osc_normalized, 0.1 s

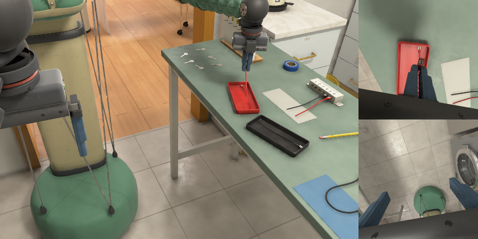R 839 0 333, 0 0 -100, 0 -100 0, 110. L 334 645 99, 0 0 -100, 39 92 0, 4. Camera 1226 72 660, -75 27 -61, 34 94 0

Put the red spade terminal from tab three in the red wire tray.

[0.000, 0.000, 0.000, 0.000, 0.000, 0.000, -1.00, -0.011, -0.019, -0.029, 0.000, 0.000, 0.025, 1.00]
